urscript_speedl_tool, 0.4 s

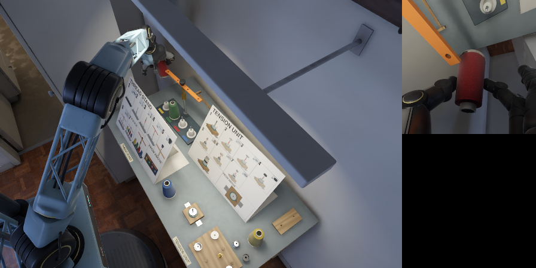R -208 907 1021, 13 88 45, -98 18 -7, 39, tips 0 -29 175, 30 95 176, 0 33 177, -30 97 176. Base. Camera 1982, -2 83 55, 100 2 0

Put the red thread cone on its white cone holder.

speedl(in_tool([0.036, 0.035, -0.116, -0.04, -0.01, 0.98]), a=5)
rq_move(215)
set_thumb([0.000, 0.000, 0.000])
set_index([0.000, 0.000, 0.000])
set_middle([0.000, 0.000, 0.000])
set_ring([0.000, 0.000, 0.000])
set_base([0.000, 0.000, 0.000])
